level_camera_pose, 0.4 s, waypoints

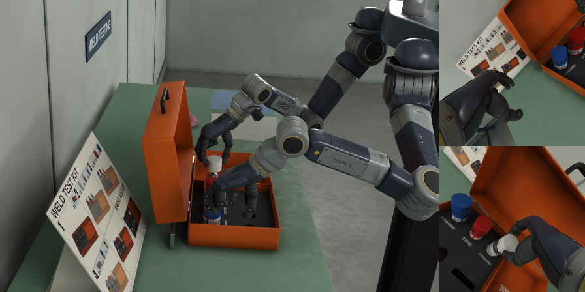R 32 680 1453, 0 100 0, -97 0 -26, 35, tips 16 21 124, 23 71 126, 7 70 125, -10 43 56, -22 42 51. L 72 635 1095, 0 100 0, 97 0 -25, 60, tips 15 -9 125, 24 -84 126, 6 -85 126, -10 -40 66, -22 -39 59. Base. Camera 837, 3 40 92, 100 -7 0
R508670613500600500403500474035t500500500i500500500m500500500r500500500l500500500 L518659524500600500597500475060t500500500i500500500m500500500r500500500l500500500 B500500500

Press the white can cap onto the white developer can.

R508671613500600500403500474021t503536488i499480494m499483493 Li500499500
